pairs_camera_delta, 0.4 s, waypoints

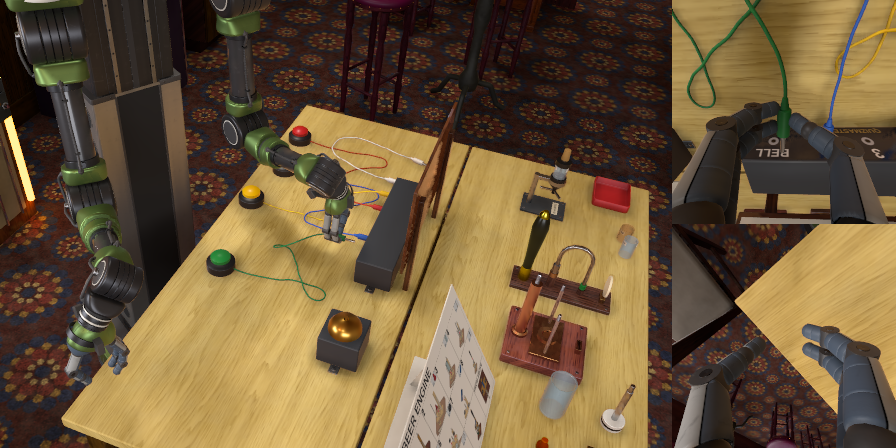R -477 299 1373, -6 76 65, 78 -37 51, 40, tips 0 -29 145, 12 28 147, -12 28 147. L 3 27 1790, -2 79 61, 45 -54 71, 9, tips 0 13 144, 12 -13 146, -12 -12 146. Base. Camera 1277, 7 -75 -65

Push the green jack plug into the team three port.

R: position x=+0 y=+0 z=+0 grip=+1 thumb thumb_x=+0 thumb_y=+0 thumb_z=+0 index index_x=+0 index_y=+0 index_z=+0 middle middle_x=+0 middle_y=+0 middle_z=+0 | L: position x=+42 y=-65 z=+88 rotation rx=+3.0 ry=-3.7 rz=+0.4 grip=-9 thumb thumb_x=+0 thumb_y=-30 thumb_z=-18 index index_x=+0 index_y=+26 index_z=-13 middle middle_x=+0 middle_y=+26 middle_z=-13 | base forward=+0 left=+0 turn_left=+0.0
